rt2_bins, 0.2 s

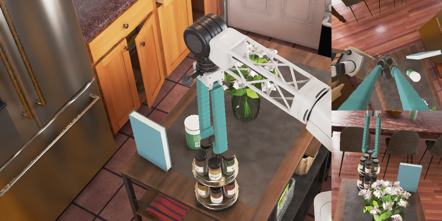R 560 358 313, 0 0 -100, 93 35 0, 53. Camera -420 527 1450, 71 -2 -70, -14 -98 -11

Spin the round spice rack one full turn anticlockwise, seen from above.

0 128 128 124 128 128 128 185
